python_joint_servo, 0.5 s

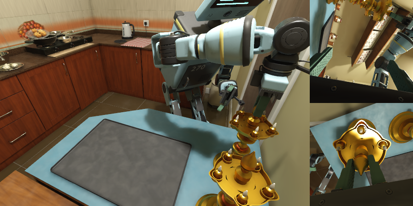R joints 136 25 -90 61 -79 104 -3, 621 -208 294, -1 0 -100, 64 -77 -1, 27. L joints 10 11 -32 130 -102 24 -154, 347 -37 122, 53 -82 21, 2 26 96, 110. Torso joints 381. Base. Camera 858 -633 578, -77 31 -56, 38 93 -1
right.servo_j([2.372, 0.436, -1.568, 1.066, -1.383, 1.818, -0.045])
right.gripper.move(0.027)
left.servo_j([0.170, 0.188, -0.559, 2.266, -1.783, 0.412, -2.686])
left.gripper.move(0.110)
torso.move(0.381)
base.move(0.000, 0.000, 0.000)

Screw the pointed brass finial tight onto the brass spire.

right.servo_j([2.378, 0.432, -1.581, 1.058, -1.372, 1.811, 0.401])
right.gripper.move(0.000)
left.servo_j([0.171, 0.188, -0.558, 2.265, -1.783, 0.412, -2.686])
